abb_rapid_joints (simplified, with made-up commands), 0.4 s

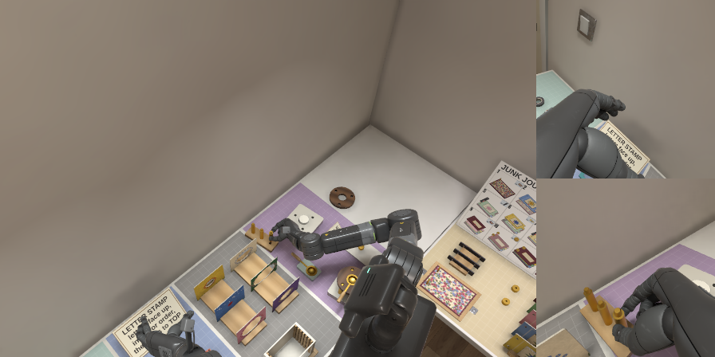R joints 5 57 -36 114 -8 -65 142, 450 -363 874, 64 24 -73, 36 -93 0, 3, tips 15 33 124, 16 58 125, 6 44 71, -10 40 62, -21 39 56. L joints 41 35 -17 134 35 -96 103, 470 159 1199, 46 -69 -55, -79 -60 9, 96, tips 15 12 123, 21 -106 124, 4 -106 125, -13 -107 122, -28 -104 102. Torso joints 377. Base. Camera 40 435 2336, 30 -55 -78, -87 -49 1
T_ROB_R: MoveAbsJ [4.6,57.3,-35.9,113.6,-7.8,-65.3,141.7], v10, fine, tool0;
T_ROB_R: g_MoveTo 2.5;
T_ROB_R: Set_thumb [14.8,33.5,124.1];
T_ROB_R: Set_index [15.8,58.1,125.5];
T_ROB_R: Set_middle [6.3,43.8,70.5];
T_ROB_R: Set_ring [-9.8,40.4,62.3];
T_ROB_R: Set_little [-20.9,39.2,56.4];
T_ROB_L: MoveAbsJ [41.4,34.6,-16.7,134.0,34.9,-95.8,103.1], v10, fine, tool0;
T_ROB_L: g_MoveTo 96.0;
T_ROB_L: Set_thumb [15.0,12.0,123.1];
T_ROB_L: Set_index [21.1,-105.6,124.2];
T_ROB_L: Set_middle [4.0,-106.2,125.3];
T_ROB_L: Set_ring [-12.6,-106.9,121.5];
T_ROB_L: Set_little [-28.2,-104.4,102.2];
Set_torso [376.7];
Set_base [0.0,0.0,0.0];

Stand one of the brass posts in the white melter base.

T_ROB_R: MoveAbsJ [-0.4,69.1,-30.4,113.9,-0.7,-62.2,149.1], v300, fine, tool0;
T_ROB_R: g_MoveTo 0.0;
T_ROB_R: Set_thumb [16.1,45.9,120.4];
T_ROB_R: Set_index [17.7,46.5,121.6];
T_ROB_R: Set_middle [6.3,43.9,66.5];
T_ROB_R: Set_ring [-9.7,40.4,58.4];
T_ROB_R: Set_little [-20.6,39.5,53.5];
